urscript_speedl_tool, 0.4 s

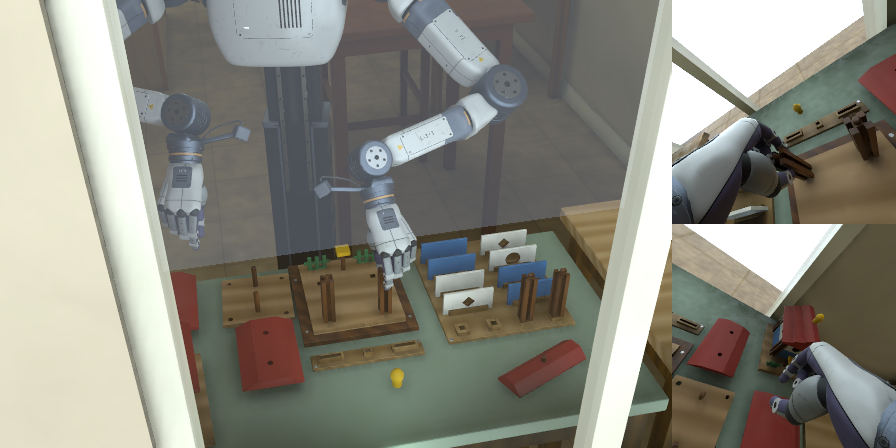R -287 865 1203, 0 100 0, -7 0 -100, 11, tips 15 28 125, 15 65 125, 6 43 74, -10 40 66, -21 39 59. L 53 973 1202, 0 100 -5, -35 4 94, 6, tips 13 -34 124, 19 -66 124, 6 -44 72, -10 -40 66, -21 -39 59. Base. Camera 1066, -2 57 82, 100 4 0

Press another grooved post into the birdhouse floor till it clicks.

speedl(in_tool([0.000, 0.000, 0.000, 0.00, 0.00, 0.00]), a=5) # right
rq_move(226) # right
set_thumb([0.000, 0.000, 0.000]) # right
set_index([0.000, 0.000, 0.000]) # right
set_middle([0.000, 0.000, 0.000]) # right
set_ring([0.000, 0.000, 0.000]) # right
set_little([0.000, 0.000, 0.000]) # right
speedl(in_tool([0.000, -0.001, -0.001, 0.00, 0.00, 0.00]), a=5) # left
rq_move(214) # left
set_thumb([-0.001, 0.041, 0.004]) # left
set_index([0.000, -0.031, 0.004]) # left
set_middle([-0.001, -0.002, 0.001]) # left
set_ring([0.000, 0.000, 0.000]) # left
set_little([0.000, 0.000, 0.000]) # left
set_base([0.000, 0.000, 0.000])
